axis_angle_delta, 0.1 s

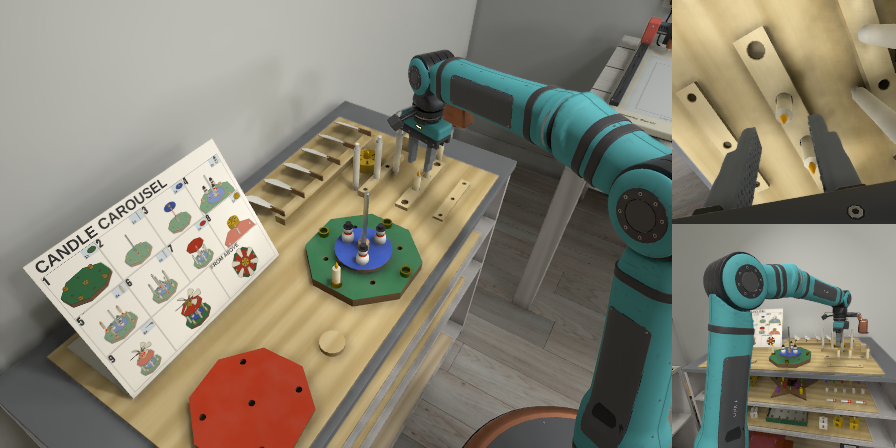R 606 -421 101, 0 1 -100, 94 -34 0, 38. Base. Camera 323 521 834, 34 -63 -70, -88 -48 0

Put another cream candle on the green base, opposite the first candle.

position: 0.0 0.0 -0.7
base: 0.0 0.0 0.0
